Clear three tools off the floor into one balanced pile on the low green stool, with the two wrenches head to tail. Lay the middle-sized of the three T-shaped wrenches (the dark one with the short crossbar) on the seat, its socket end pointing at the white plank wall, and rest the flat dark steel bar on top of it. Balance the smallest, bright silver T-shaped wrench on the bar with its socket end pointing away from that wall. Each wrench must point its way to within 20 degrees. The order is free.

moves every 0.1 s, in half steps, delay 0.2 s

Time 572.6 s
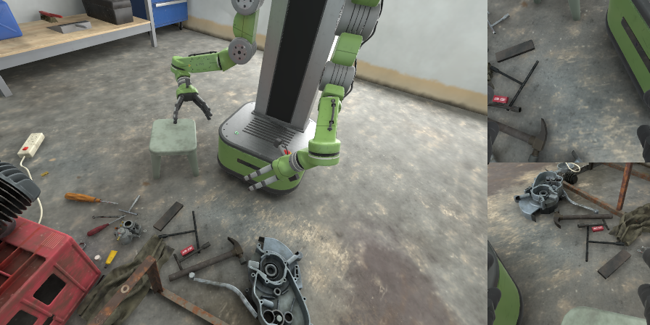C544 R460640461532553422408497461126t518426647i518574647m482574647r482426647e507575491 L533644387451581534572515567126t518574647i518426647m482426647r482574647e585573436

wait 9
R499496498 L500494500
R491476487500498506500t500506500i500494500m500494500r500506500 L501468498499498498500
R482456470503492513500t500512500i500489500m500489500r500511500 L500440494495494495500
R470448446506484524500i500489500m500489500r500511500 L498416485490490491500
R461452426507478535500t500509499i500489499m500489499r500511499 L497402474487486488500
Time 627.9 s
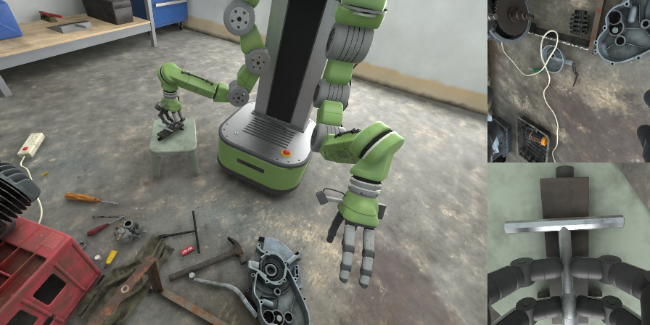C544 R429670485496600493412500547004t518489630i518508630m482512630r482487630e507623493 L570618306493585447524553581126t518574647i518426647m482426647r482574647e582610401

R498514499
R500512500500502500500
R502512499
R500508500
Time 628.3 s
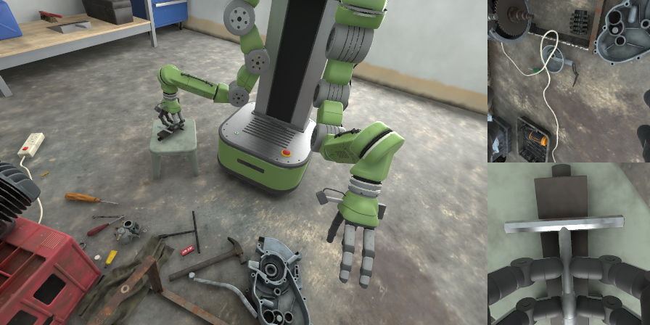C544 R429673485496600493413500549004t518489630i518508630m482512630r482487630e507624493 L570618306493585447524553581126t518574647i518426647m482426647r482574647e582610401

R500504500
hold
hold
hold
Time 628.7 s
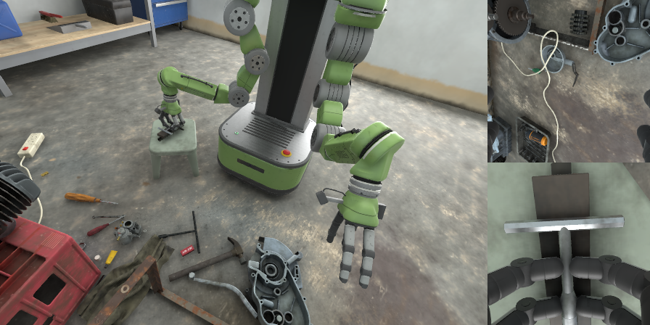C544 R429675485496600494413500549004t518489630i518508630m482512630r482487630e507624493 L570618306493585447524553581126t518574647i518426647m482426647r482574647e582610401

Rt500502499i500497499m500495498r500505498
Rt500500499i500499500m500499500r500501500
Rt500499500i500501500m500501500r500499500
Rt500498500i500502500m500502500r500498500
Rt500498500i500503499m500502499r500498499
Rt500497500i500503500m500503500r500497500
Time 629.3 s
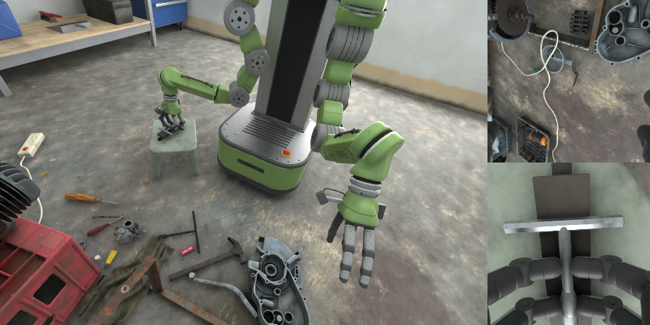C544 R429675485496600493413500549006t518488630i518509630m482514631r482486631e507624493 L570618306493585447524553581126t518574647i518426647m482426647r482574647e582610401

Rt500492500i500511500m500508499r500492499
Rt500487501i500515501m500513500r500487500
Rt500486502i500516501m500512500r500488500
hold
Rm500504500
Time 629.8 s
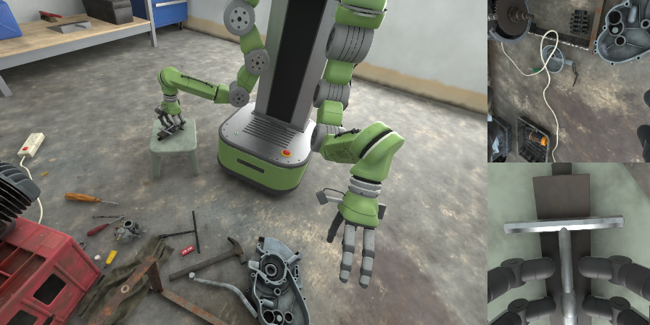C544 R429674485496600493413500549023t518480630i518518630m482521630r482479630e507624493 L570618306493585447524553581126t518574647i518426647m482426647r482574647e582610401

Rt500499500
Rt500500499
hold
hold
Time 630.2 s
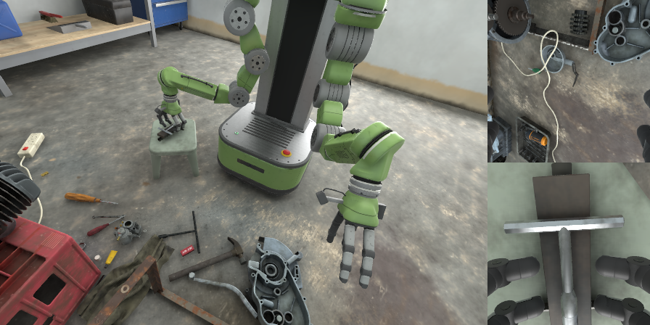C544 R429674485496600493413500549043t518470631i518529631m482529631r482471631e507624493 L570618306493585447524553581126t518574647i518426647m482426647r482574647e582610401

R499498502
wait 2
R500492500
R500480500e496502499
R502468501e494498500
R500456500e492494500
R500444500501500502500
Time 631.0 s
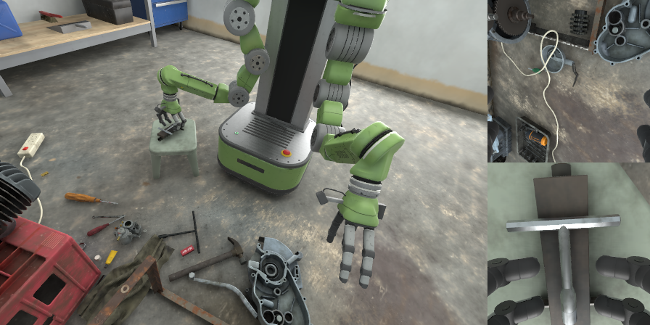C544 R429672485496600493413500549043t518470631i518529631m482529631r482471631e507624493 L570618306493585447524553581126t518574647i518426647m482426647r482574647e582610401

R500434500502500507500
R502432501503500511500
R502436501504500514500
R502446501503502511500
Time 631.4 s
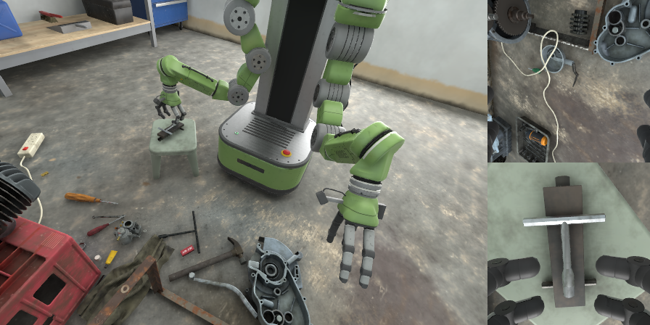C544 R429661485493600495413497549043t518470631i518529631m482529631r482471631e506622493 L570618306493585447524553581126t518574647i518426647m482426647r482574647e582609401

R502456501504502509500
R500470500502500507500
hold
hold
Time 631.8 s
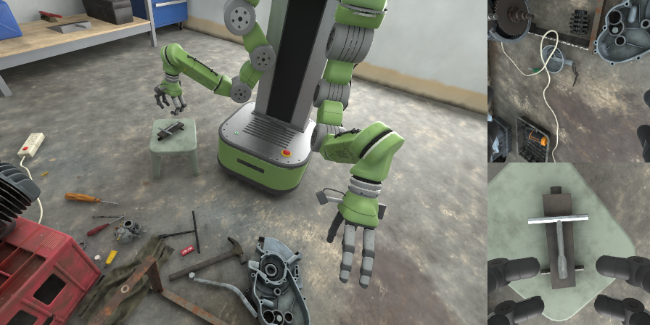C544 R429648485483599498414487549043t518470631i518529631m482529631r482471631e509618493 L570618306493585447524553581126t518574647i518426647m482426647r482574647e582609401

hold
hold
hold
hold
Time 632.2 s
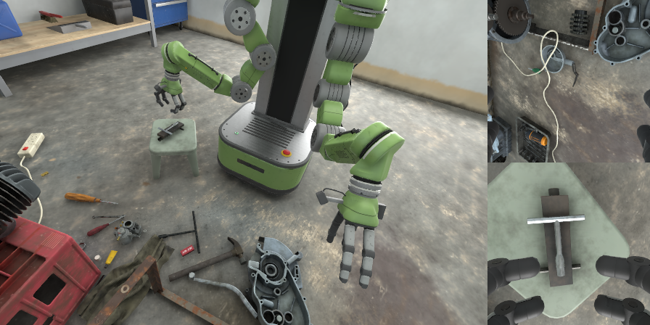C544 R429647485483599498414486549043t518470631i518529631m482529631r482471631e509618493 L570618306493585447524553581126t518574647i518426647m482426647r482574647e582609401

hold
hold
hold
hold
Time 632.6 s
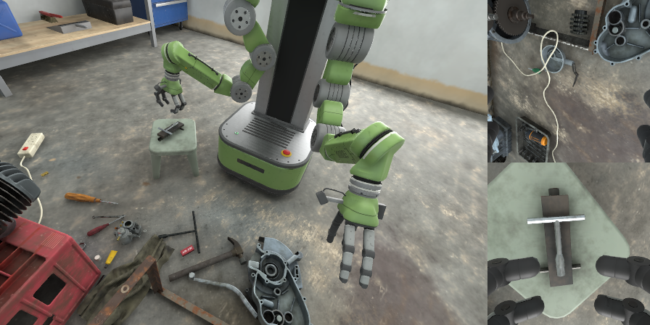C544 R429647485483599498414486549043t518470631i518529631m482529631r482471631e509618493 L570618306493585447524553581126t518574647i518426647m482426647r482574647e582609401

hold
hold
hold
hold
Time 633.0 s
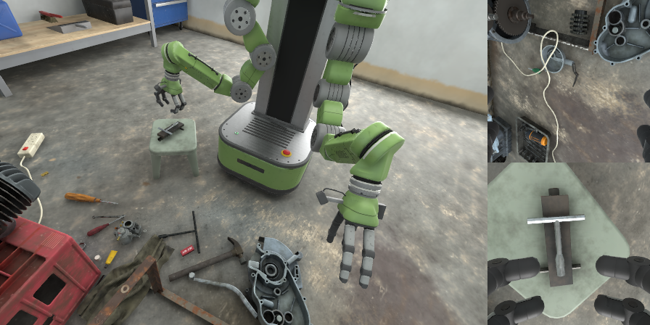C544 R429647485483599498414486549043t518470631i518529631m482529631r482471631e509618493 L570618306493585447524553581126t518574647i518426647m482426647r482574647e582609401

done
